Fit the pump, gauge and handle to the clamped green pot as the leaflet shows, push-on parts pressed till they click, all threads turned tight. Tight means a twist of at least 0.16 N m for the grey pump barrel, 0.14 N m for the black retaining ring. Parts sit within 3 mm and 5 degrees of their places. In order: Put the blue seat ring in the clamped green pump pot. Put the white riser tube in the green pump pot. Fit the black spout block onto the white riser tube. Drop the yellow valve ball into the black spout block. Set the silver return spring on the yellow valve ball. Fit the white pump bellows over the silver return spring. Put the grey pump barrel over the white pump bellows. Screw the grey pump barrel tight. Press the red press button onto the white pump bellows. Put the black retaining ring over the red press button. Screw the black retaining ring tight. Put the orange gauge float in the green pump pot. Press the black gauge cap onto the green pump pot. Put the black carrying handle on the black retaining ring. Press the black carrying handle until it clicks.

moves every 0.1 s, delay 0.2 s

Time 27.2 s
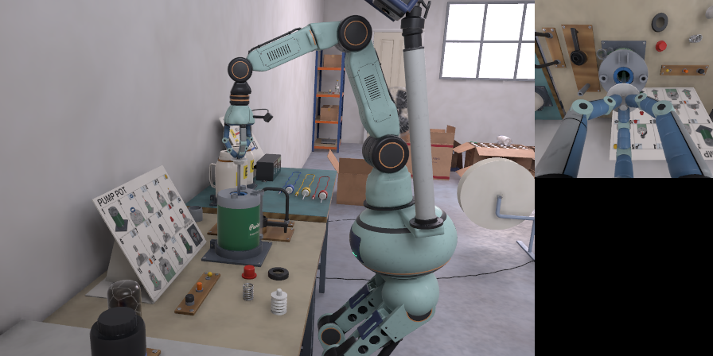C513 R482565589500600500434500425007t500488646i510505646m490506646e563471597

R500534500i483489488m518487487
R500533500
R500528500
R500522500
R500511500
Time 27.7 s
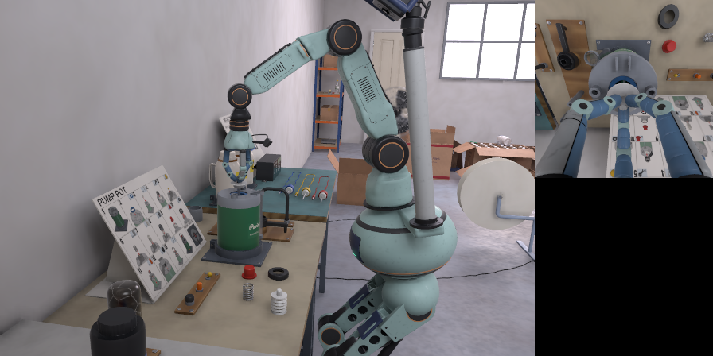C513 R482583589500600500434500425007t500488646i509505646m490505646e556475597

R500503500
hold
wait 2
R500501500
R500503501
R500505501
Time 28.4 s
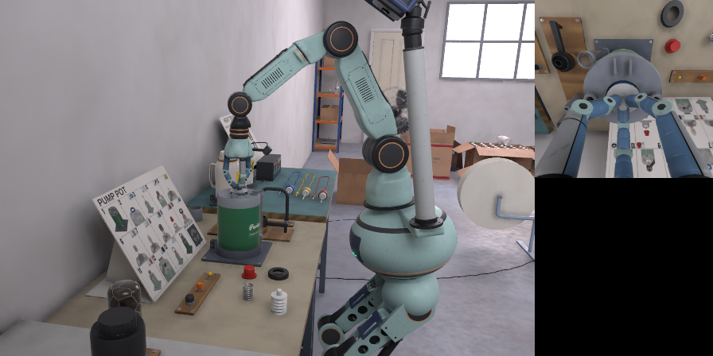C513 R482586589500600500434500425007t500488646i509505646m490505646e554475597

R500505500t500516491i484489489
R500505500
R500505500
R500504500
R500500500
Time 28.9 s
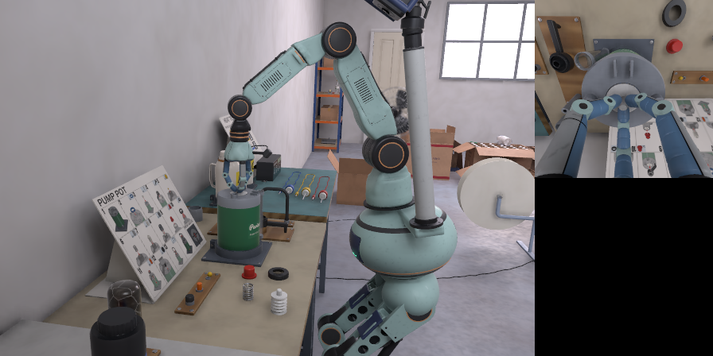C513 R482589590500600500434500425007t500488646i510505646m490505646e553476596

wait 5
Rt500514492i485489490m516489489
Rt500507497i493495496m508495496
Rt500499500i501500500m499500500
Rt500497500i502501500m498501500
Rt500496500i504502500m496502500
Rt500493500i507504500m493504500
Ri507504500m493504500
Ri504503500m496503500
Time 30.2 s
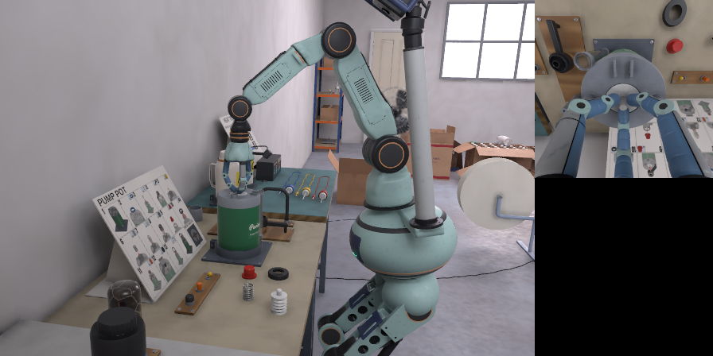C513 R482589590500600500434500425014t500484646i513507646m487507647e553476596

hold
R500493500
R500483500t500497500i503502500m498502500
R502474505500500502500t500486500i513508500m487507500
R505468513499501504500t500479500i519511500m481511500
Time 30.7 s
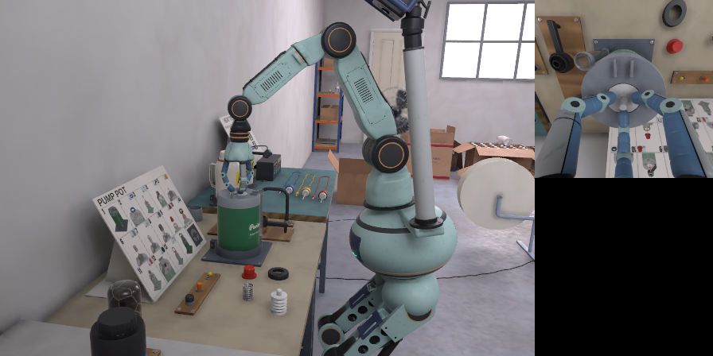C513 R482587590500600500434500425026t500479646i518510646m482511647e555475597

R509472522499502509500
R512482530500502515500i509505500
R513492534502502518500
R514499536503503519500
R514508537504503518500
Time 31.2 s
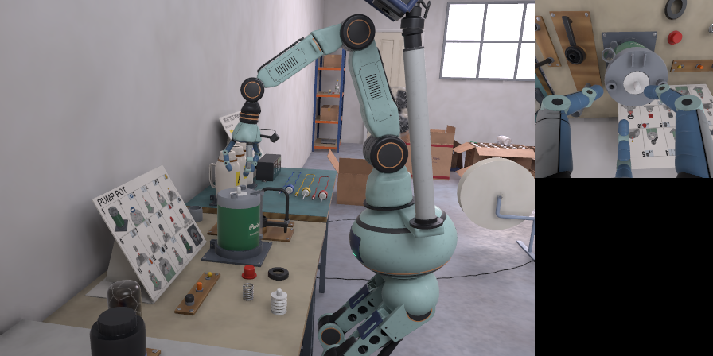C513 R486574600482598500433488427069t500458646i536521646m463521647e574468599

R514517538506503515500
R511529533506501506500
R508539527505500497500
R506543523502499489500
R505540520499498483500
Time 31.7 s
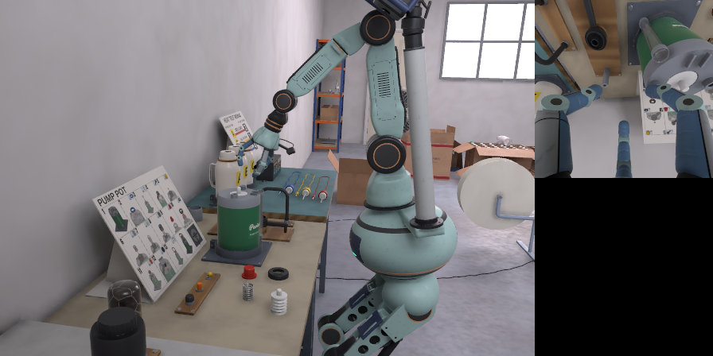C513 R493583619461592509435479427070t500457646i537521646m462522647e577467600

R504537519497498481500
R503536517496499481500
R503537516496499483500
R503537514496498488500
R503533509497499493500
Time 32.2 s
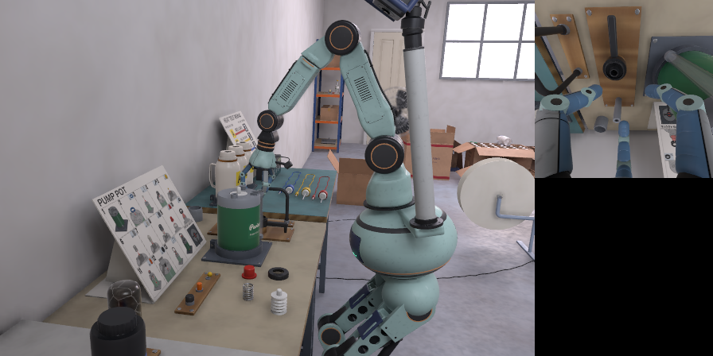C513 R497605629491600503433496426070t500457646i537521646m462522647e552477609

R502526505
R501515502
hold
hold
hold
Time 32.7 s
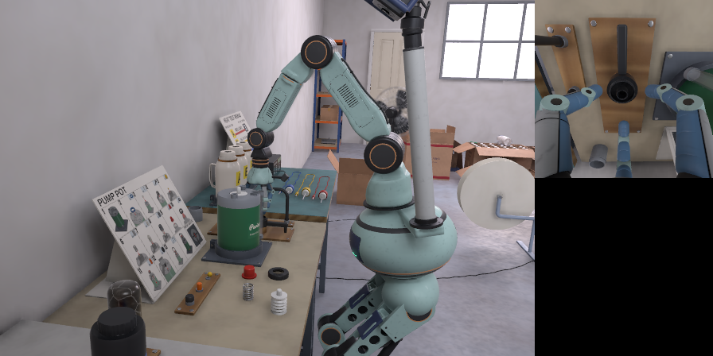C513 R498618633500600499434499425070t500457646i537521646m462522647e543483613

hold
R500508500501500500500
R500517501
R500522501
R500522501
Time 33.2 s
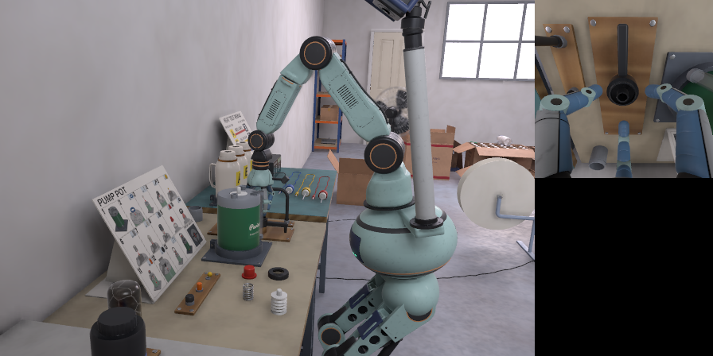C513 R498622633500600500434500425070t500457646i537521646m462522647e540485614

R501519500
R500513499
R500507500
hold
hold
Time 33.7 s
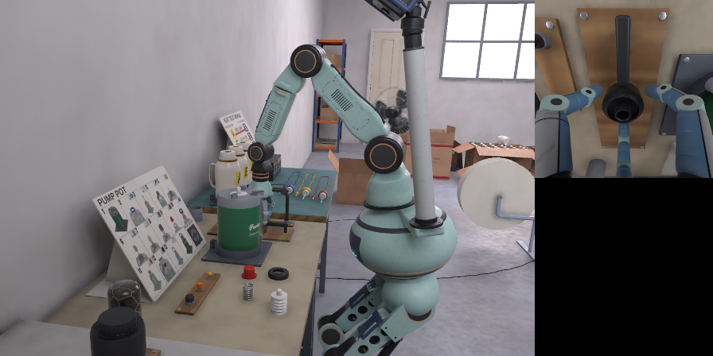C513 R498630633500600500434500425070t500457646i537521646m462522647e535490616

Rt500505500i496498500m504497500
hold
Rt500505500i496498500m504498500
Rt500505500i496498500m505498500
Rt500505500i496498500m505498500
Rt500505500i496498500m504497500
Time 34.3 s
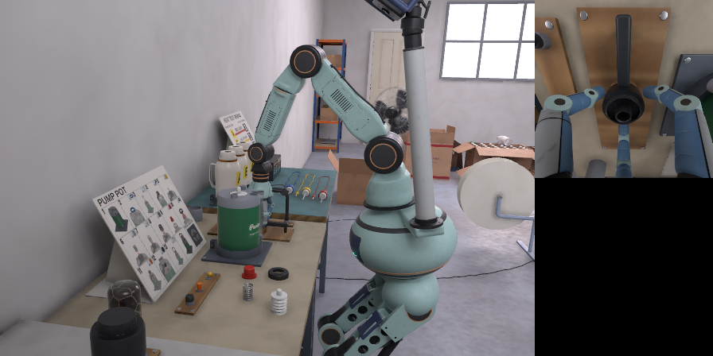C513 R498630633500600500434500425061t500463646i533519646m466519647e535490616

Rt500500501i496498500m504497500
Rt500501500i500499500m501499500
Rt500511497i488492496m513493496
Rt500522491i476485489m525486488
Rt500529487i467481482m533481481
Rt500527488m532481482
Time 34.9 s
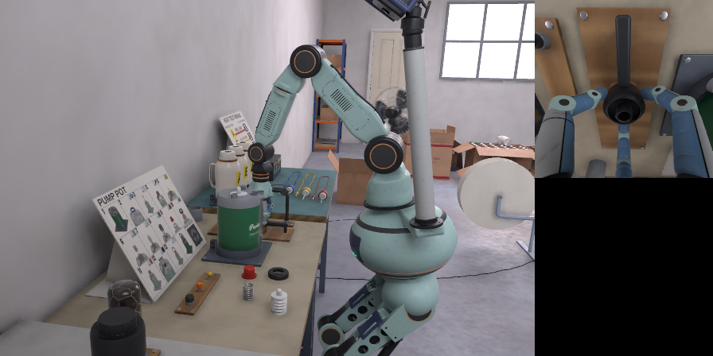C513 R498630633500600500434500425051t500467647i530517646m471517647e535490616

R500500499
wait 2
R500490500
R500479499
R500467498501501501500
R499459496502502504500
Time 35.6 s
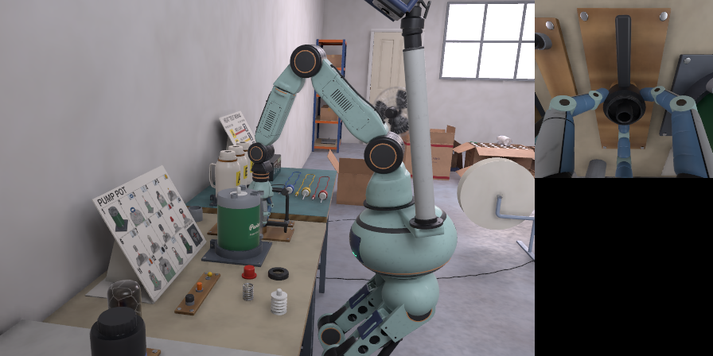C513 R498628633500600500434500425049t500468646i529517646m472517646e538488615

R499456494504503510500
R499456491505504515500
R499459490505504518500
R498459488504504519500
R496459482502503518500
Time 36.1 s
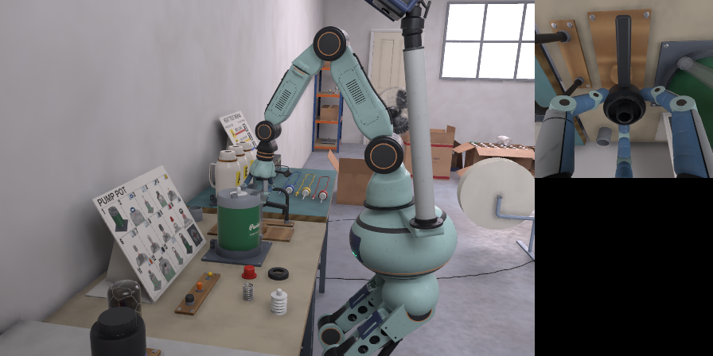C513 R497606630483598508431493428049t500468646i529517646m472517646e560473606

R494461476500501514500
R490465467497499506500
R486472461494498496500
R483479459494497488500
R483486460494496483500
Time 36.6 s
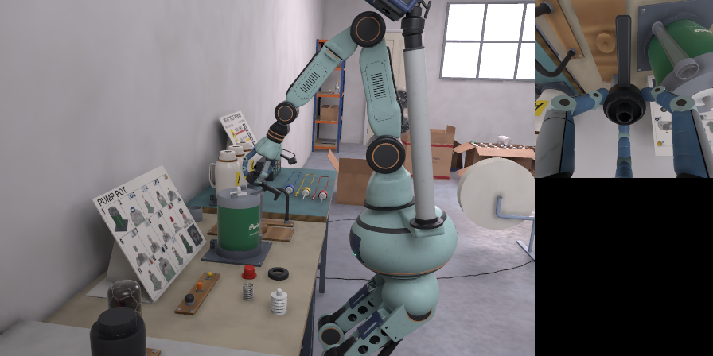C513 R493585617461592510432479430049t500468646i529517646m472517646e578467599

R484488461495496481500
R485490462497497480500
R487495466499498483500
R489501471499498487500
R493509482499498493500
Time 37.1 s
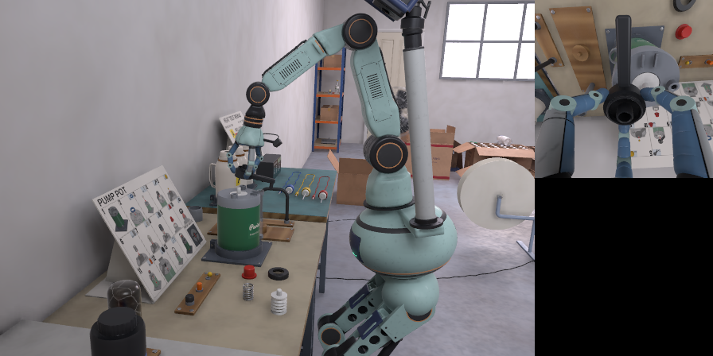C513 R484577597491600501431494428049t500468646i529517646m472517646e563471598

R497515492
R500511498
R500504500
hold
hold
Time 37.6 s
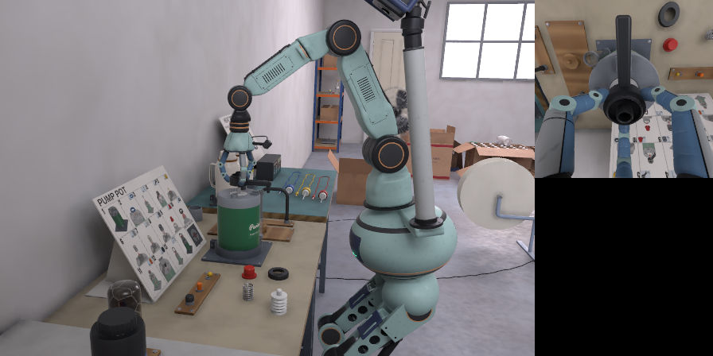C513 R482582590500600500432500427049t500468646i529517646m472517646e556474597

hold
R500501500500499500500
R500503500
R500505500500499500500
R500506500
R501506500
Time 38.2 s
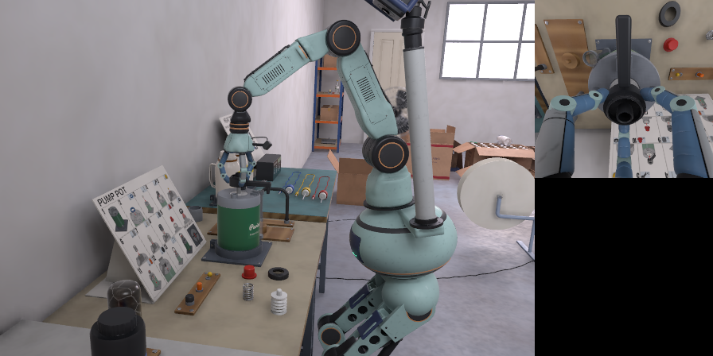C513 R482583590500600500433500426049t500468646i529517646m472517646e556475597

R501505500
R500505500
R500505500
R500506500
R500506500
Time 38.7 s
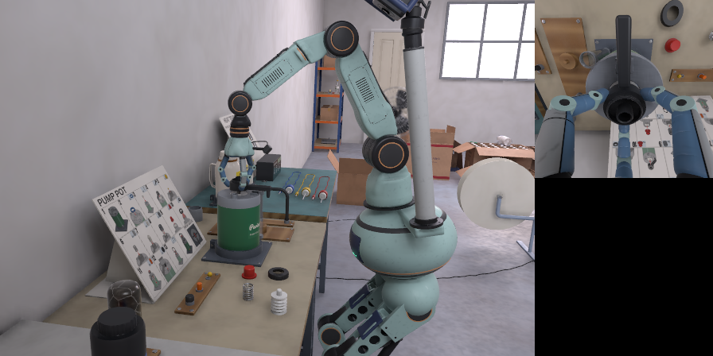C513 R482586590500600500433500426049t500468646i529517646m472517646e554475597

R500505500
R500505500
R500505500
R500505500
R500506500
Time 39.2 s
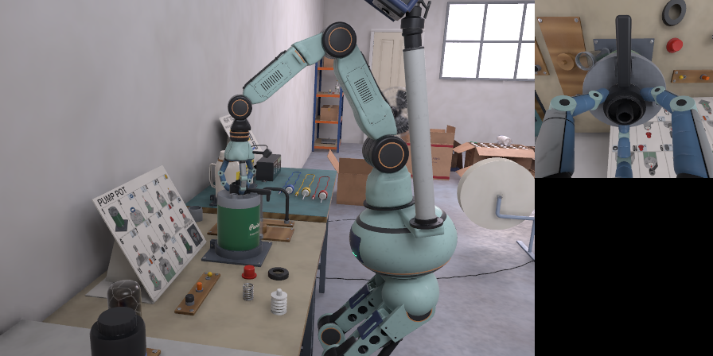C513 R482588590500600500433500426049t500468646i529517646m472517646e553476597

R500508500
R500509500
R500511500
R500511500
R500513500
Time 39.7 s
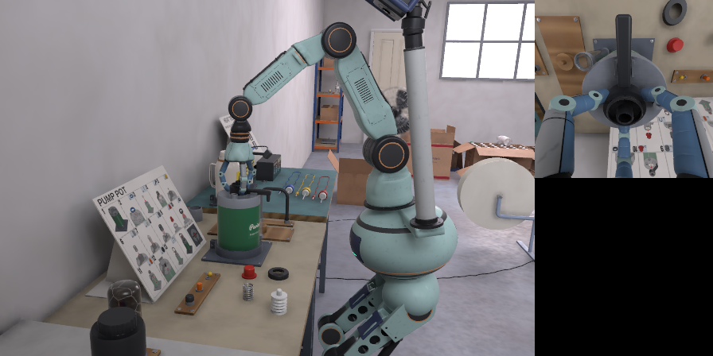C513 R482589590499600500433499426049t500468645i529517645m472517646e553476597

R499500500
hold
hold
hold
hold
hold
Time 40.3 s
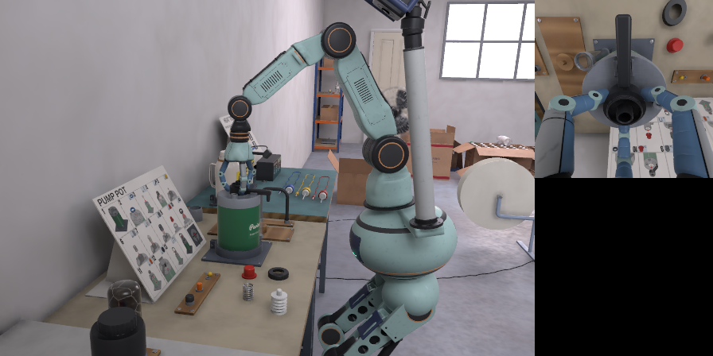C513 R482589590500600500433500426049t500468645i529517645m472517646e553476597

R500500500
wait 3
Rt500518494i478487491m522487491
Rt500504499i494497499m506497499
Rt500499500i501501500m499501500
Rt500497500i503502500m497502500
Rt500494500i505503500m494503500
Rt500492500i506503500m493503500
Ri504502500m495502500
hold
R500497500t500499501i501500501
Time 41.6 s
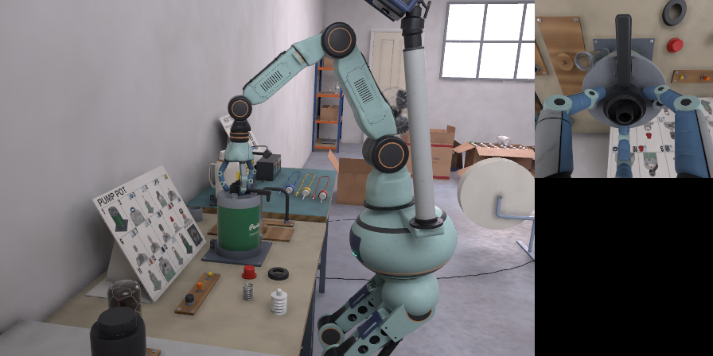C513 R482589590500600500433500426065t500460646i535521646m465520646e553476597

R500489500t500500501
R500480499500499500500
R499470497
R498467492500498501500t500508500i493496500m507496501
R494474481498495507500t500512500i489494500m510494501
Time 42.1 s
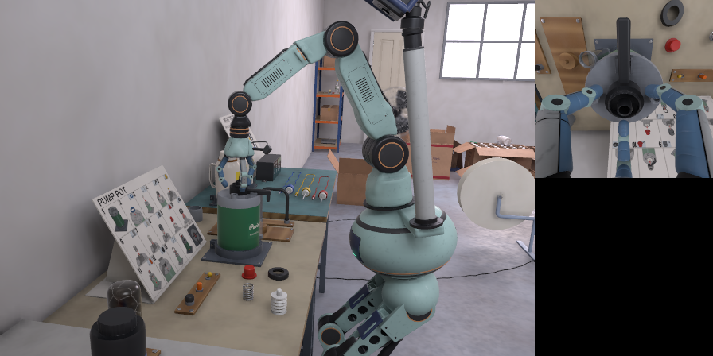C513 R482583590500600500434499425068t500458647i537521647m464521646e557474597

R492485471497492512500t500512500i489494500m510494500
R491491467495491516500t500512500i489494500m511494500
R492495468494492518500t500502499i497498499m504498499
R492497469494493519500t500513495i483490493m517490493
R492501469493493518500t500505500i495497500m505497500
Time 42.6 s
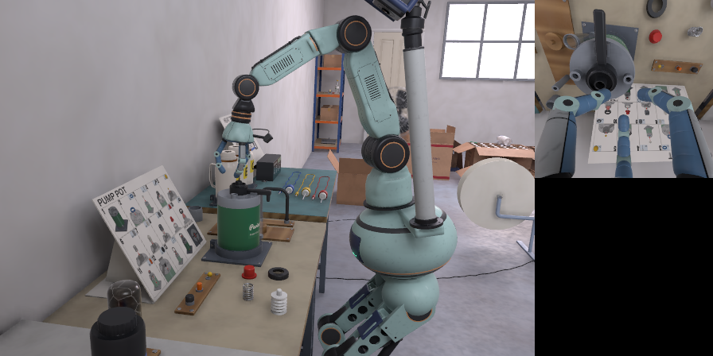C513 R477572577480598494445484418038t500474647i524514647m476514647e566470596

R490508465493492517500t500513496i484491493m516491493
R489517464495492515500t500496502i504503503m496503503
R490530467497492509500t500497502i504503503m496503503
R492540472498493504500i507504504m493504504
R493547478500495501500
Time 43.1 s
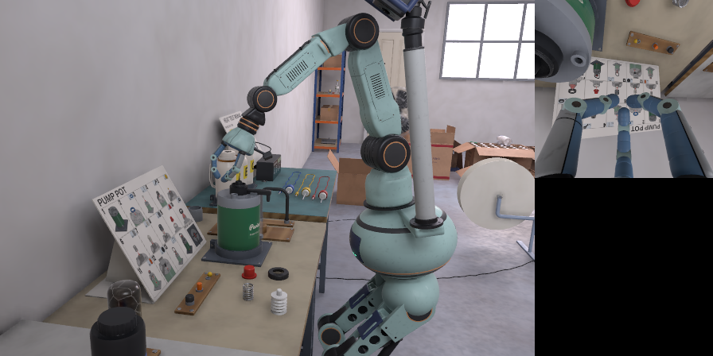C513 R470577558454587481465463414017t500481645i513508644m487508644e563471593

R494549483502496497500
R495546485504496491500
R495544485506496486500
R495538487508496484500
R495532490510497484500
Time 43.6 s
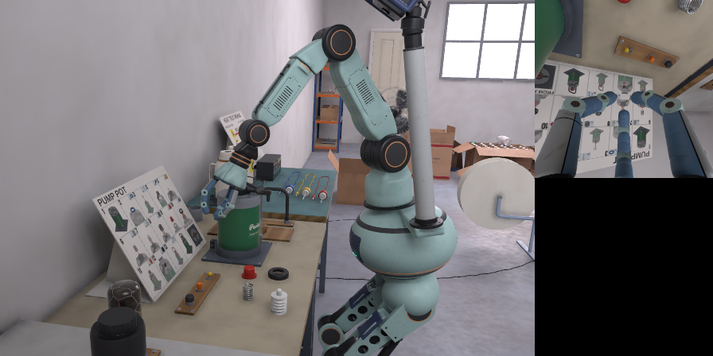C513 R467601548463591480470468410026t500479647i518511647m482510647e543483584

R495531490511497483500
R495532489510497484500
R496535490509497487500
R497535492507498491500
R498529495503499495500
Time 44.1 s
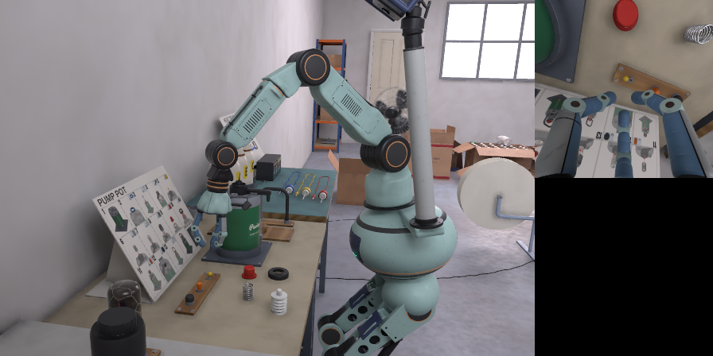C513 R465620542494600496470494405026t500479647i518510647m482510647e526502573

R499520498
R500509500
hold
hold
hold
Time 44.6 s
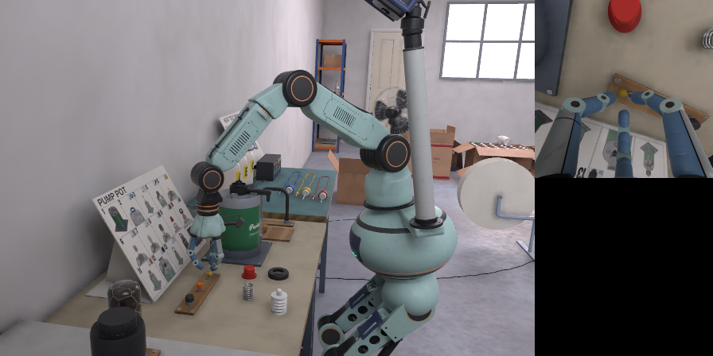C513 R464631540501600500472500404026t500479647i518510647m482510647e521510570

hold
R500501500
R500503500
R500505501
R500505501
R501505501
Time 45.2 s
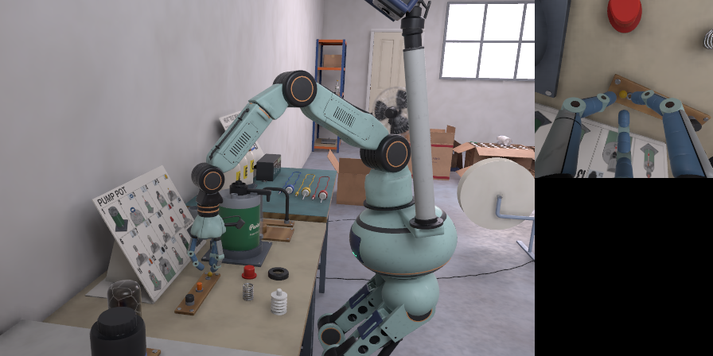C513 R464632541501600500472500404026t500479647i518510647m482510647e521511570

R501505500
R500506500
R499506500
R500505500
R500505500
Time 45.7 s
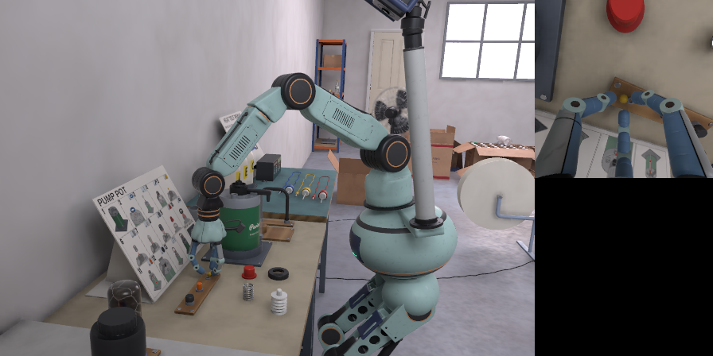C513 R464635541501600500472500404026t500479647i518510647m482510647e520513570

R500506500
R500506500
R500505500
R500500500m499500500
hold
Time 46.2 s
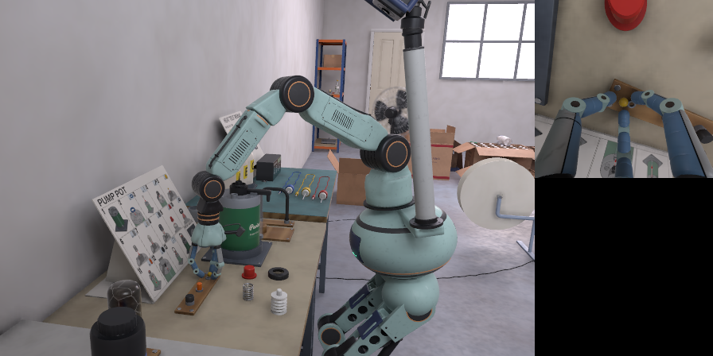C513 R464637541500600500472500404026t500479646i518510646m482510646e519514569

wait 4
R500501500
R500502500t500505500i496497500m504498500
hold
Rt500505500i496497500m504498500
Rt500505500i496498500m504498500
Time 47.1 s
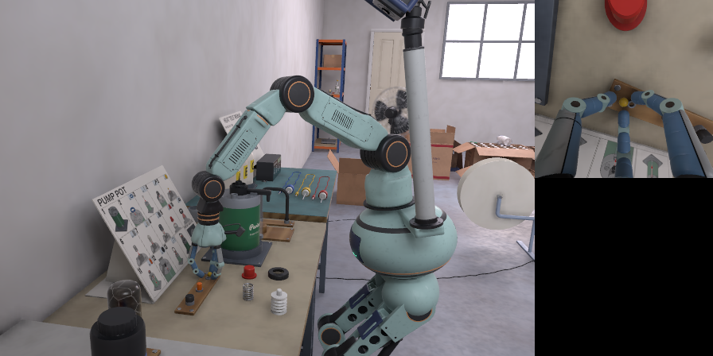C513 R464637541500600500472500404022t500481647i516509647m483510647e519514569

Rt500505500i496498500m504498500
Rt500505500i496498500m504498500
Rt500501500i495498500m504497500
Rt500502499i498499499m502499499
Rt500505498i494497497m505497497
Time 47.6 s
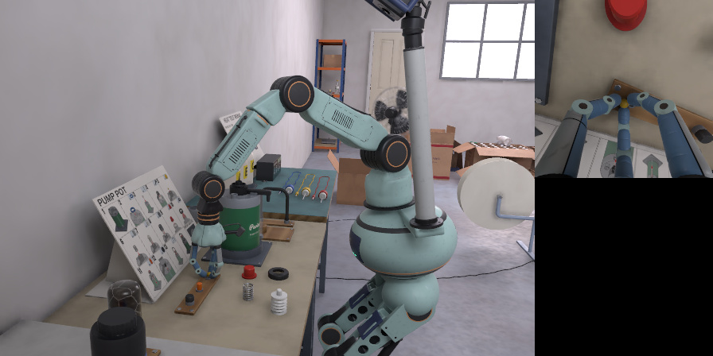C513 R464637541501600500472500404012t500487647i512507647m488507647e520514569

Ri495498497
hold
R500502500t500504498
hold
hold
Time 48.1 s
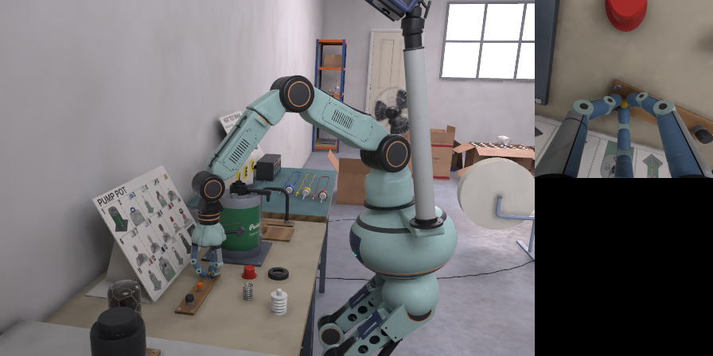C513 R464637541501600500472500404010t500488647i512506647m489507647e519514569

R500492500
R500480501500500501500
R502469505497501505500
R504462509494502509500
R505461512491503513500
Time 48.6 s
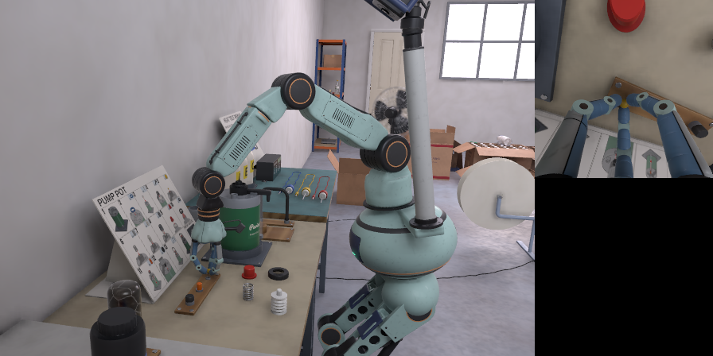C513 R464632541499600499472499404010t500488647i512507647m489507647e523507571

R505467512490503515500
R505468511490503517500
R506467511490503517500
R506463514491504516500
R506458516493504514500
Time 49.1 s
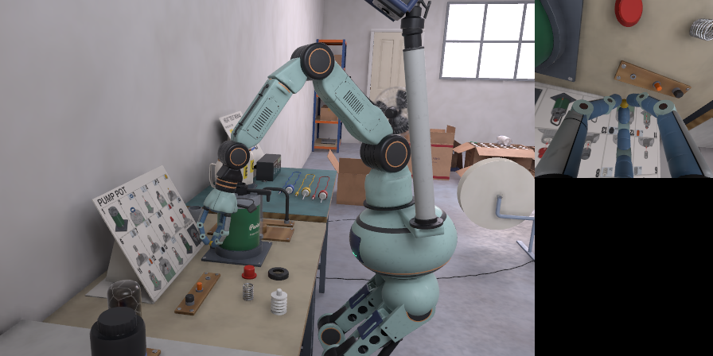C513 R467612547471594484470475408010t500488647i512507647m489507647e539486582

R506454516496504509500
R506451517498505503500
R506453520499505499500
R507455523500505497500
R508464528503506492500
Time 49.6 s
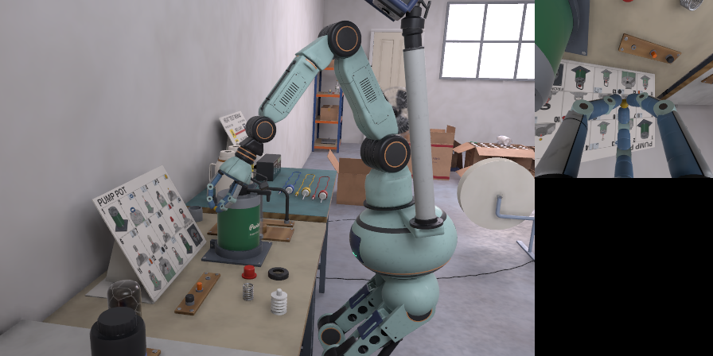C513 R470587555453586479468462413010t500488647i512507647m489507647e560473592

R509473533505508486500
R508483534506508482500
R507492532507507481500
R507497533507508480500
R508500533507508480500i496496497
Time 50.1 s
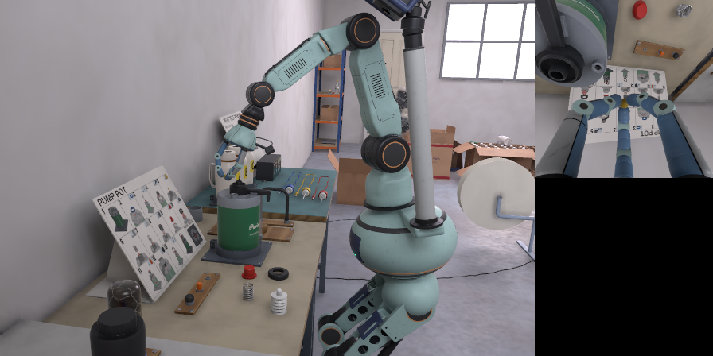C513 R476572572470595489451475417010t500488647i511507647m488507647e567470596

R509504533506509482500
R508510531504508486500
R505515521503505492500
R502517509
R501512502501501499500
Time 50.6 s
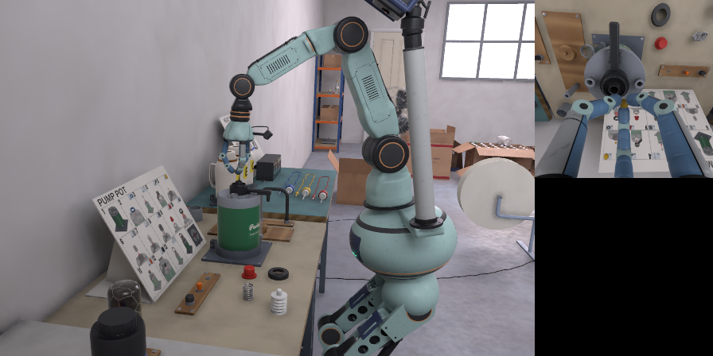C513 R481574589499600499435498424010t500488647i512506646m489507647e559473597

hold
hold
hold
Ri496498498
hold
hold
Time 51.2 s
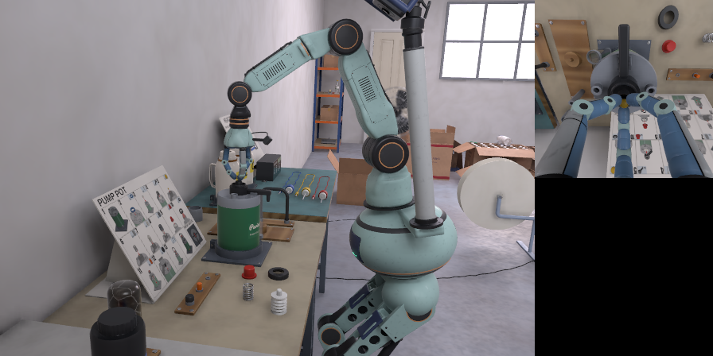C513 R482578590500600500434500425010t500488647i512506646m489507646e558474597

R500501500
R500503501
R501505501
R501505500
R500504500
